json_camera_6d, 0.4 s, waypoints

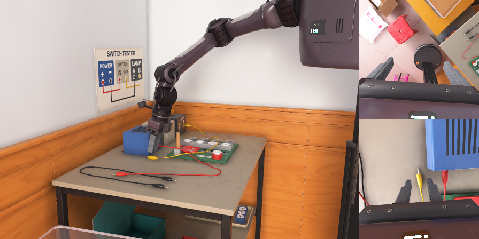R -100 106 1272, -24 93 28, 34 -19 92, 34. L 127 -231 566, 0 98 21, -34 -19 92, 110. Base. Camera 413, 0 -98 -21
{"right": {"position": [-0.100, 0.106, 1.272], "rotation": [-0.909, -0.318, 0.270, 0.341, -0.194, 0.920], "gripper": 0.034}, "left": {"position": [0.127, -0.231, 0.566], "rotation": [-0.939, 0.074, -0.336, -0.344, -0.193, 0.919], "gripper": 0.110}, "base": [0.000, 0.000, 0.000]}

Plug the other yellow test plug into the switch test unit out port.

{"right": {"position": [-0.098, 0.137, 1.279], "rotation": [-0.923, -0.311, 0.227, 0.295, -0.195, 0.935], "gripper": 0.034}, "left": {"position": [0.127, -0.232, 0.567], "rotation": [-0.939, 0.074, -0.336, -0.344, -0.193, 0.919], "gripper": 0.110}, "base": [0.000, 0.000, 0.000]}
